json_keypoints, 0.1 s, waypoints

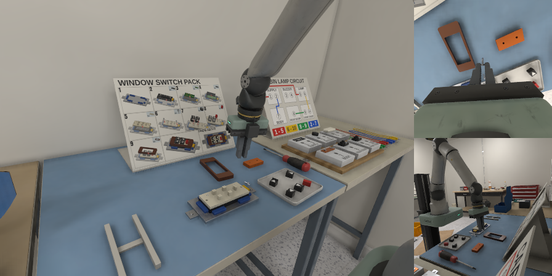R 511 -129 72, 10 -3 -99, -32 -95 0, 8. Camera 91 308 346, 76 -54 -36, -56 -82 6
{"arm": {"points": [499.1, -125.4, 191.7, 515.9, -116.0, 72.4, 506.8, -142.8, 72.4]}}

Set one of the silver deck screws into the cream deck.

{"arm": {"points": [508.2, -124.6, 194.7, 509.9, -109.0, 74.9, 496.7, -133.6, 74.8]}}
